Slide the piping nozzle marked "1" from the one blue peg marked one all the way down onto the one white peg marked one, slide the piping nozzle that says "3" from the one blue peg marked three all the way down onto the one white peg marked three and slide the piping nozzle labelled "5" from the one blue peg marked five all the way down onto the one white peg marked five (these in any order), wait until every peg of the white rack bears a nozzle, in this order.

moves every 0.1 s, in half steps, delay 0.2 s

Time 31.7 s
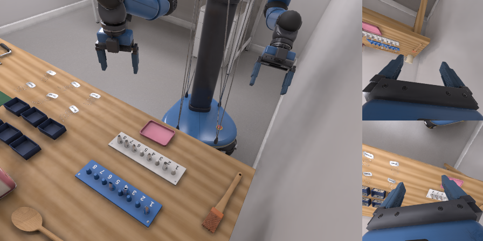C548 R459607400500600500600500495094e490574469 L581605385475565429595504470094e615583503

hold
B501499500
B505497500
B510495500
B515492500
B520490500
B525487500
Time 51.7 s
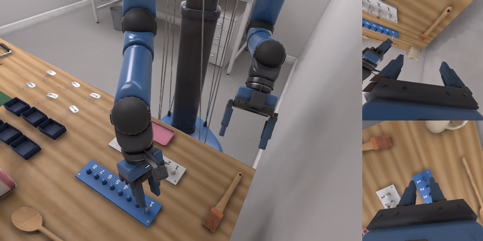C548 R491634298514593467428487432036e477567397 L548605328475565429595504470094e582583446

R499502498498504501500
hold
hold
R501512502500500500495
R501524502
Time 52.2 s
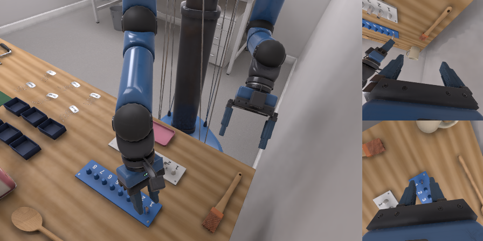C548 R491634298512593466426486435036e478566396 L548605329475565429595504470094e582583446

R502526499
R501526497
R500524500
R499520503
R499516503
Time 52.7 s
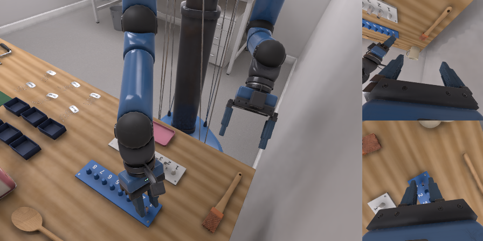C548 R492642298512593466426486435031e478565394 L548605329475565429595504470094e582583446

R500512500
R500506500
R500502500
hold
R500498500500500500481
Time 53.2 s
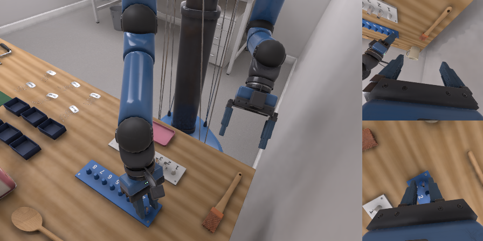C548 R492644298512593466426486435031e478564393 L548605329475565429595504470094e582583446

hold
hold
hold
R500500500
hold
hold
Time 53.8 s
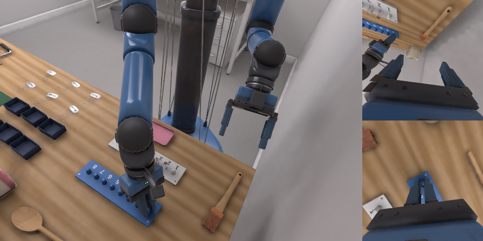C548 R492644298512593466426486435014e478564393 L548605329475565429595504470094e582583446

R500502500500500500497
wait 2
R500490500
R500478500
R500472500
R501470504
R509462516
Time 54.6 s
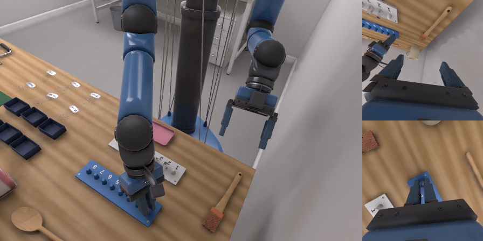C548 R491641298512593466426486435014e478565395 L548605328475565429595504470094e582583446

R521460533
R535474558
R546488578
R551498587
R550502585
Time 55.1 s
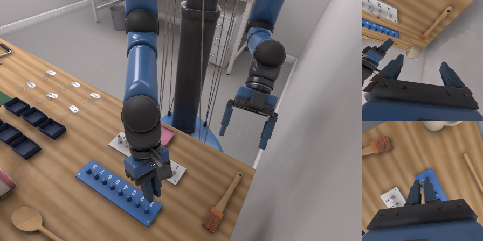C548 R497633307512593466426486435014e479573408 L548605328475565429595504470094e582583446

R544510572
R534518554
R521522531
R508520512
R503514503
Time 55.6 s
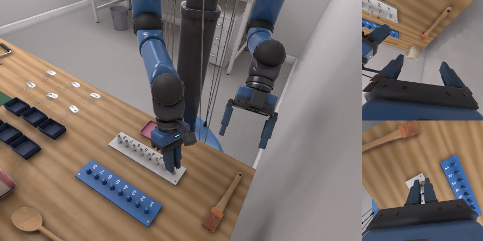C548 R508635326512593466426486435014e480579423 L548605329475565429595504470094e582583446

hold
hold
hold
R498506501
R498514501
R500518500
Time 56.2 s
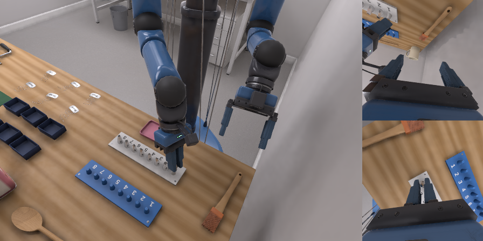C548 R509638327512593466426486435014e480579424 L548605329475565429595504470094e582583446

R502516499
R500516500
R500516500
R500514500
R501510502500500500522
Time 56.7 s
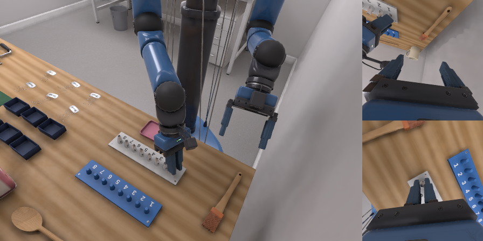C548 R509642327512593466426486435014e480579423 L548605329475565429595504470094e582583446

hold
R500502500
hold
hold
hold
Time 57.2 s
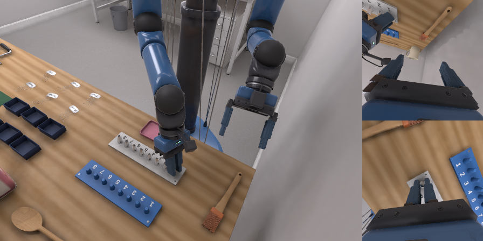C548 R509644327512593466426486435028e480579423 L548605329475565429595504470094e582583446

hold
hold
R499484503
R499468503500500500540
R500452500500500500540
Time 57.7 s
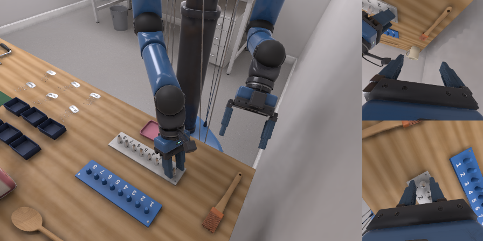C548 R509643327512593466426486435036e480579423 L548605329475565429595504470094e582583446

R496440501500500500540
R478430516500500500540
R456428533500500500540
R436442548500500500529
R424460556
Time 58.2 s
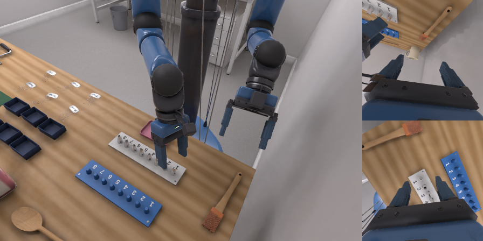C548 R502625332513593466426486435076e478580428 L548605328475565429595504470094e582583446

R418472560
R417478561
R417482561
R418484560
R424484556
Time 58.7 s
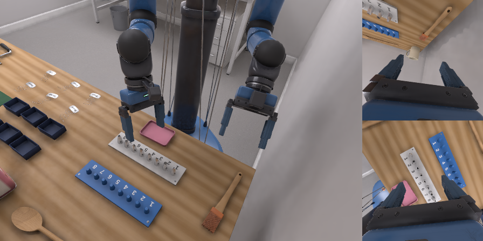C548 R482618346513593466426486435093e473583444 L548605329475565429595504470094e582583446

R430486550
R448490536
R466494524
R483498512
hold
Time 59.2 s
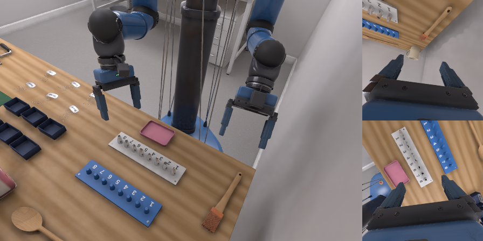C548 R465614358513593466426486435093e474582452 L548605329475565429595504470094e582583446

hold
hold
hold
hold
hold
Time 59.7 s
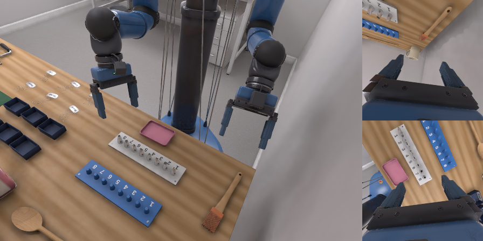C548 R465615358512593466426486435093e475582453 L548605329475565429595504470094e582583446

hold
hold
hold
hold
hold
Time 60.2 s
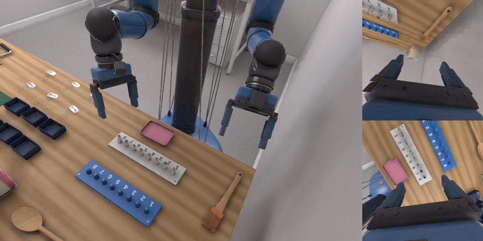C548 R465615358512593466426486435093e475582453 L548605329475565429595504470094e582583446

done
